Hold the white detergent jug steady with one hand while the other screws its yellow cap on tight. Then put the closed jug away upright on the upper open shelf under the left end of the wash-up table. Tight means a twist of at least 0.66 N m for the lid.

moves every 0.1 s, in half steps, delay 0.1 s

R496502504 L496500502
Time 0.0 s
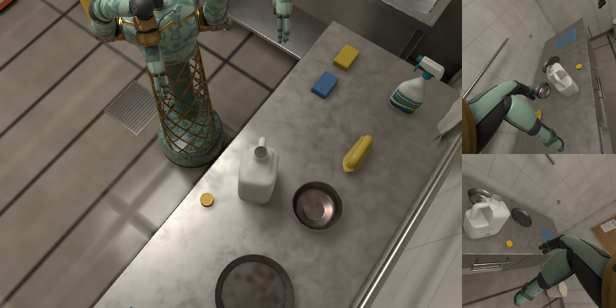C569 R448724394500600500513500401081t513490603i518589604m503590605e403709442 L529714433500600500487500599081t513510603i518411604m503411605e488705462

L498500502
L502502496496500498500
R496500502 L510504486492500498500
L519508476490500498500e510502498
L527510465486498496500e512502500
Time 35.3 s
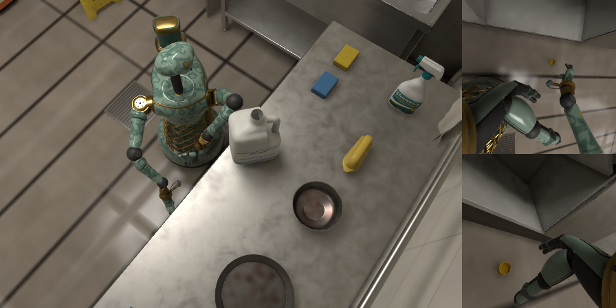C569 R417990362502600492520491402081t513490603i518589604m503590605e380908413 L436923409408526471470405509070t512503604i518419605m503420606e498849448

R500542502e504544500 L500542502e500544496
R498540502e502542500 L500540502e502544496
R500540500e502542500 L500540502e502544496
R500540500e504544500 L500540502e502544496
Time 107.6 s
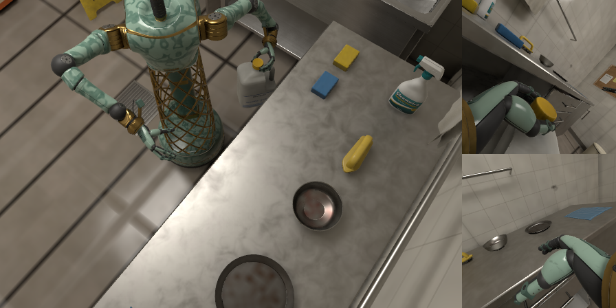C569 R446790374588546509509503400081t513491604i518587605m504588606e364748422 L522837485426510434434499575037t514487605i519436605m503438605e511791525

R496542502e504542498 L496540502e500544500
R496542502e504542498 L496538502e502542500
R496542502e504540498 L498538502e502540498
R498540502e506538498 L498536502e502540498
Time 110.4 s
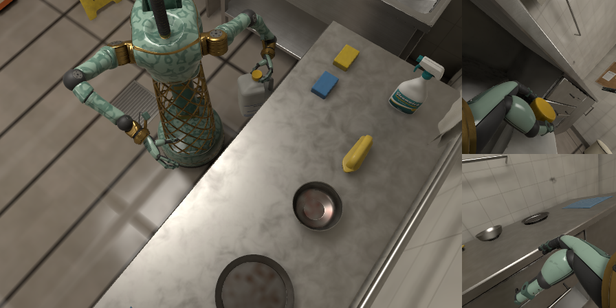C569 R446809374588546509509503400081t513491604i518587605m504588606e363768422 L522857485426510434434499575036t512486604i514436605m502439605e510811526

Lt504461485i501528491
Lt503458483i501530490m502511496
Lt504457482i501531489
hold
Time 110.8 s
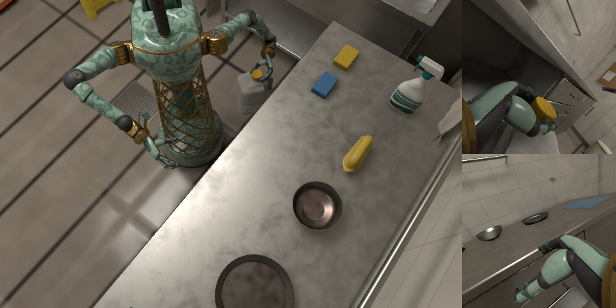C569 R446809374588546509509503400081t513491604i518587605m504588606e364768422 L522857485426510434434499575036t514486604i516436605m503439605e510811526

Lm502513495
hold
hold
hold
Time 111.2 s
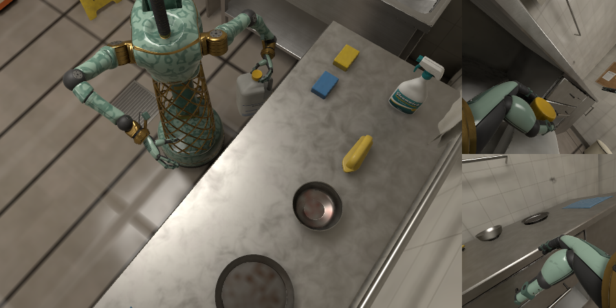C569 R446809374588546509509503400081t513491604i518587605m504588606e364768422 L522857485426510434434499575037t513486604i514436605m502438605e510811526

Lt505457481m503515494
hold
L504496498500496498500
L510494492500494498500e508496498
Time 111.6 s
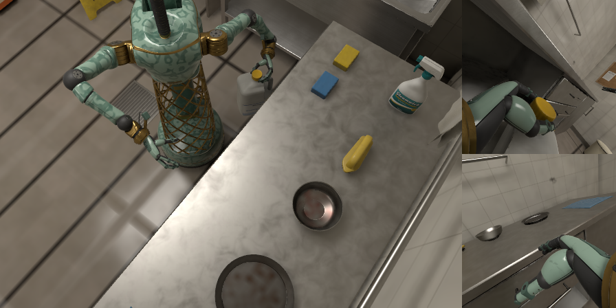C569 R446809374588546509509503400081t513491604i518587605m504588606e364768422 L522857485426510434434499575037t513486604i514436605m503438605e510811526

L516492488500490500500e518492494
L524492483500486500500e518488492
L535492477500482500500e522490489
L543490473498480500500e522494487
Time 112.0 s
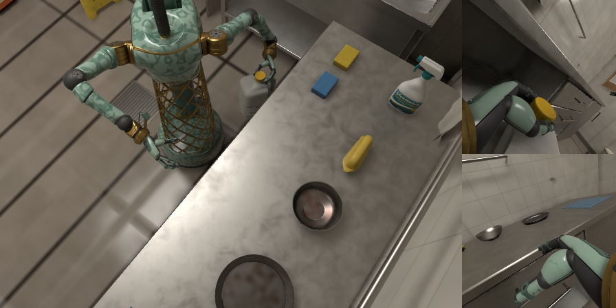C569 R446809374588546509509503400081t513491604i518587605m504588606e364768422 L527856482431510429428499570037t513486604i514436605m503438605e513809525

L551490467498476500500t504457481e518494488
L557492462500472498500
L565492456500468498500
L569492454500466500500
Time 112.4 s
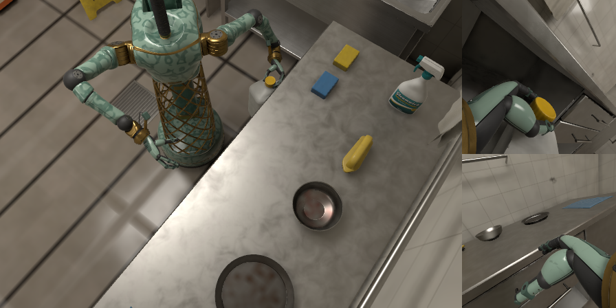C569 R446809374588546509509503400081t513491604i518587605m504588606e364768422 L538855475444510418417500556037t512486604i514436605m503438605e516807523

L573494452500466500500
L573496452500466498500t507459483m502513496
L573496452500466498500t507461485i502529491m502512496
L569496452500466500500t507462486i502528491
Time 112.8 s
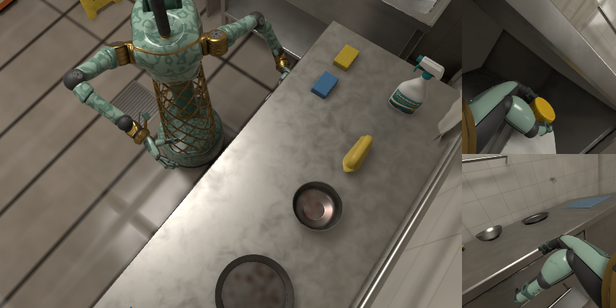C569 R446809374588546509509503400081t513491604i518587605m504588606e363768422 L555855463466510407406499534036t509486604i515436605m503438605e518809520

R496500502 L565498456500468498500t507464487i502526492m502511496
L561500458500472498500t507466488i501525492m502510496
L555500461500476498500t507467489m502509496
L547500467500478498500t507468490i499525493m502509497
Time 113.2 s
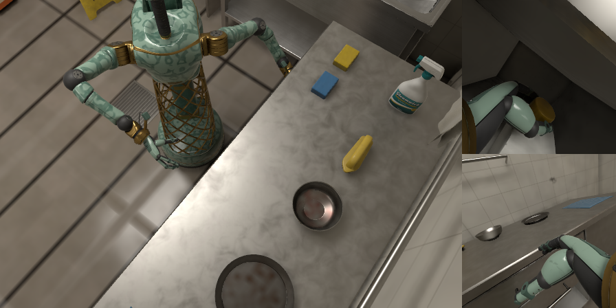C569 R446809374588546509509503400081t513491604i518587605m504588606e363768422 L571856453488510401401499512036t509486604i518436605m503439605e520814516

L539502475500482498500t508463486i499529490m501511496
L529500481500486498500t509459483i499531489m501513495
L520500487500490498500
L512500490500492498500t510458481i501532488
